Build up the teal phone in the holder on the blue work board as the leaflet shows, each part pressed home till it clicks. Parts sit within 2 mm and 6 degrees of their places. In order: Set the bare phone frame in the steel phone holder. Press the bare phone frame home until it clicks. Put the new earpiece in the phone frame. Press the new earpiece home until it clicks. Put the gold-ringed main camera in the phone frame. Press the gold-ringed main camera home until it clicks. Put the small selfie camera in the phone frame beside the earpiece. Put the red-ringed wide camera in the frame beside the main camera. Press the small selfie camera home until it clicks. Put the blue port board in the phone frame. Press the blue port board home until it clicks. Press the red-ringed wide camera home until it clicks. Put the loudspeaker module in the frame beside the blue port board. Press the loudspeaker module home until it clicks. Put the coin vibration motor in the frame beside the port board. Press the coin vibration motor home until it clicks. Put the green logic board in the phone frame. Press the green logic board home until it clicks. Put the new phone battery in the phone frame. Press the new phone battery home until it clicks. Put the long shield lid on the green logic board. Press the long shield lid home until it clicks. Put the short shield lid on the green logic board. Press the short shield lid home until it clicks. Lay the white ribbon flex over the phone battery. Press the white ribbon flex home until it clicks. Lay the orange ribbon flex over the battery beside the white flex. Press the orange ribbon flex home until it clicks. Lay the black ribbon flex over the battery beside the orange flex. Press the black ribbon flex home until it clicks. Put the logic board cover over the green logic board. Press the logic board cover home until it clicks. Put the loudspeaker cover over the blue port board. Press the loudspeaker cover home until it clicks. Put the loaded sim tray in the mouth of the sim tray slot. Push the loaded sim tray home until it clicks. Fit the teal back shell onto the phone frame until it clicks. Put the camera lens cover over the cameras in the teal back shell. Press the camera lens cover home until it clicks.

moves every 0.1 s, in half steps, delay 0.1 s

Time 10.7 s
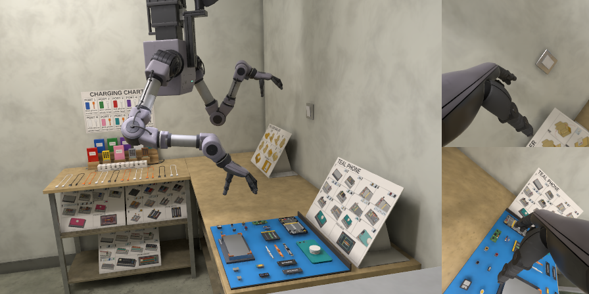C513 R513625583500600500598500518096t515488623i526605624m505606625r484606622l460602603e411560591 L571539762538591518408535517096t515512623i526395624m505394625r484394622l460398603e492573765

R500542500e500542500 L500542500e500542500
R500544500e500542500 L500542500e500542500
R500540500e500540500 L500540500e502540501
R502538501e501540498 L500540500e502540501
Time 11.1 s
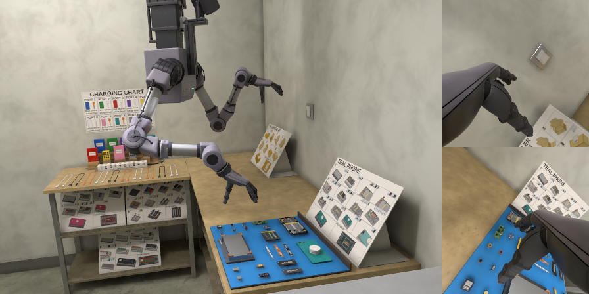C513 R513634583500600500598500518096t515488623i526605624m505606625r484606622l460602603e411569591 L571547762538591518408535517096t515512623i526395624m505394625r484394622l460398603e492582765

R500538500e501540498 L500540500e502542501
R500536500e500538496 L500536500e507540499
R500530500e497532490 L500528500e514536497
R500516500e499520493 L500514500e512520498
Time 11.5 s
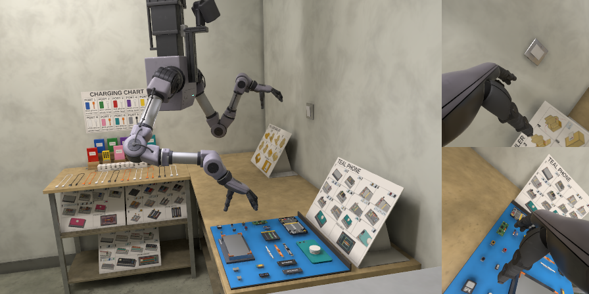C513 R513641583500600500598500518096t515488623i526605624m505606625r484606622l460602603e411577590 L571555762538591518408535517096t515512623i526395624m505394625r484394622l460398603e493590765

L500506500
hold
hold
R500502500
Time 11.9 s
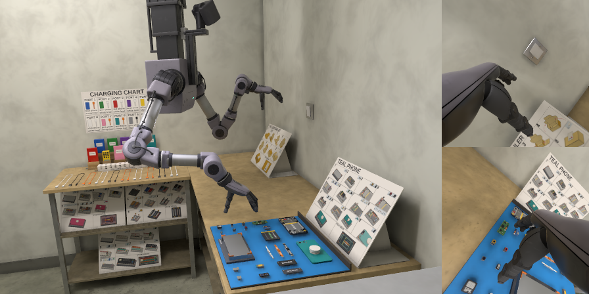C513 R513642583500600500598500518096t515488623i526605624m505606625r484606622l460602603e411578589 L571556762538591518408535517096t515512623i526395624m505394625r484394622l460398603e494591765

hold
R503500499t500502501i500498501m500498500r500498500l500498501
R511496500t500505501i500495501m500495500r500495500l501497502
R522492500t500504501m500495500
R539490501t500504501i499495500m500495500r500495500l501498501
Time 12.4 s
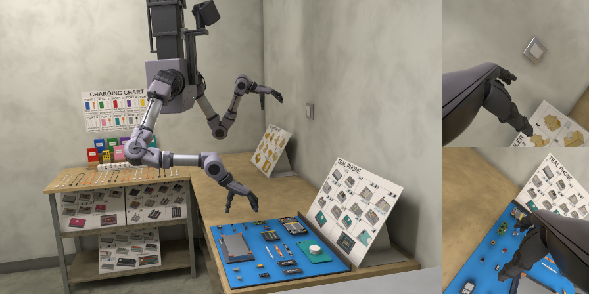C513 R516641583500600500598500518094t515492624i525601626m505602625r484602622l461599605e413579590 L571556762538591518408535517096t515512623i526395624m505394625r484394622l460398603e494591765

R552492499i500499500m500499500r500496500l501497502
R569496500500498500500t500515502i500494501m500497500
R582500499t500501500i500499500
R595504500t500505501i500496501r500499500
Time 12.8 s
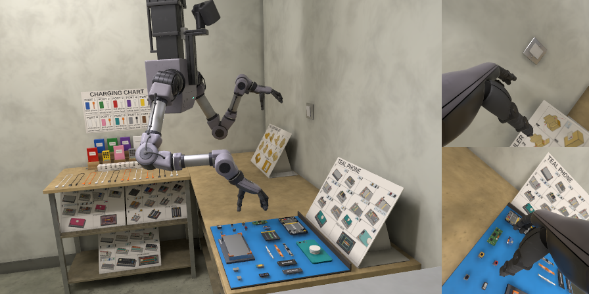C513 R529640583500600501598500519081t515501626i525596626m505599625r485598622l462596606e428587596 L571556762538591518408535517096t515512623i526395624m505394625r484394622l460398603e494591765

R603508501498498499500t500494498i500502499l500502499
R606514500t500502500i500499500m500498500l500500501
R604520499498498499500t500514501i500493501m500495500
R597528500t500498500i500501500m500499500
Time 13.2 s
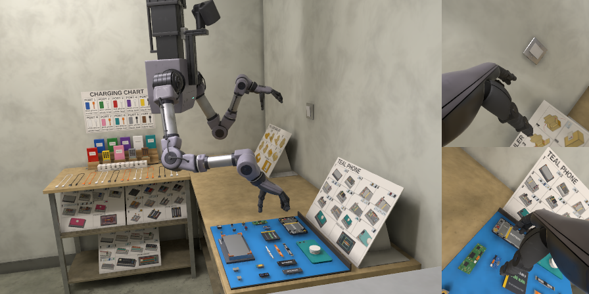C513 R551643583500600501598500520078t515502626i525594626m505596625r485597622l462596606e453592605 L571556762538591518408535517096t515512623i526395624m505394625r484394622l460398603e494591764

R586534500498498499500t500494499m500502500
R565540500
R539540499m500501500
R518534499
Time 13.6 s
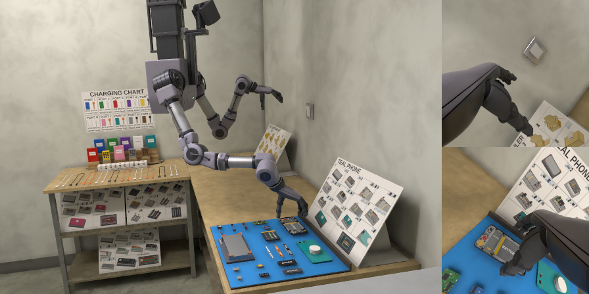C513 R566651583500600500598500522086t515497625i525597626m505597625r485597622l462594607e472588610 L571556762538591518408535517096t515512623i526395624m505394625r484394622l460398603e494591765

R507522499
R501512498
R499506497
R498504499
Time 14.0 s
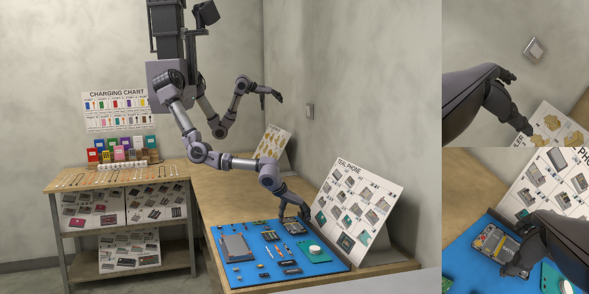C513 R567654583500600500598500521086t515496625i525597626m505597625r485597622l462594607e474587611 L571556762538591518408535517096t515512623i526395624m505394625r484394622l460398603e494591765

hold
hold
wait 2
R499512502
R498524504
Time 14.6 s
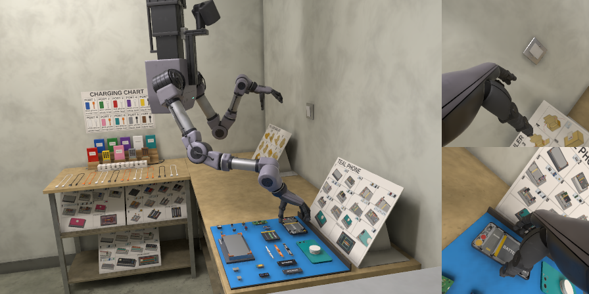C513 R567654583500600500598500521086t515496625i525597626m505597625r485597622l462594607e474587611 L571556762538591518408535517096t515512623i526395624m505394625r484394622l460398603e494591765

R498526504
R499522502
R500516500
R500510500
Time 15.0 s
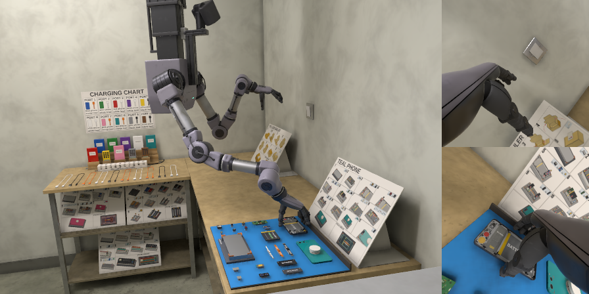C513 R567660583500600500598500521086t515496625i525597626m505597625r485597622l462594607e476587612 L571556762538591518408535517096t515512623i526395624m505394625r484394622l460398603e494591765

hold
Rm500501500
hold
Rt500501500i500499500m500498500r500498500l500498501
Rt500504500i500496500m500495500r500495500l501495502
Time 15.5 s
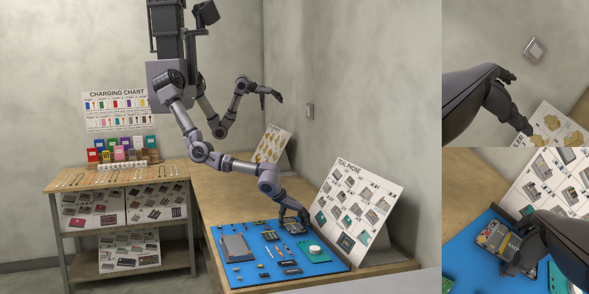C513 R567660583501600500598499521085t515497625i525597626m505596625r485597622l462594607e475587612 L571556762538591518408535517096t515512623i526395624m505394625r484394622l460398603e494591765

Rm500495500
R499502502t500504500i500497500m500495501r500495500l501496501
Rt500504500i500497500m500495500r500495500l501495501
Ri500497500m500495500r500495500l501495500
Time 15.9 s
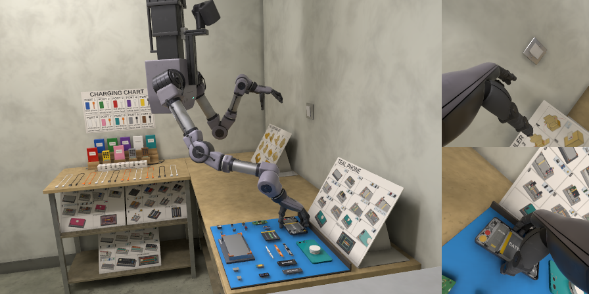C513 R567660583500600500598500521075t515501625i525593626m505590626r485591622l463588609e476587612 L571556762538591518408535517096t515512623i526395624m505394625r484394622l460398603e494591765

Rt500503500i500496500m500499500r500495500l501495500
Rt500499500i500497500m500501500r500495500l501496500
Ri500496500r500499500l501495500
Rt500504500i500500499m500499500l500502500
Rt500511500i500498500m500497499r500499500
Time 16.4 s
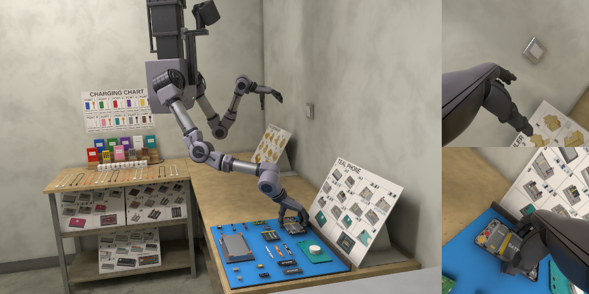C513 R567660583500600500598500521073t515501625i524588626m505590625r486587622l465580609e476587612 L571556762538591518408535517096t515512623i526395624m505394625r484394622l460398603e494591765

Rt500516500i500495500m500495499r500498500
R500498500i499492501
R498492499t500515500i499490500m500494500r500497500l500499500
R497484497
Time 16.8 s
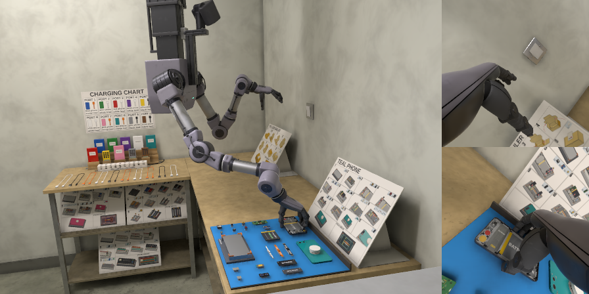C513 R567660583500600500598500521070t515504624i524589626m505588625r486587622l464584609e475587612 L571556762538591518408535517096t515512623i526395624m505394625r484394622l460398603e494591765

R489474491i499491500
R478466485i499492500
R463464474
R450466465
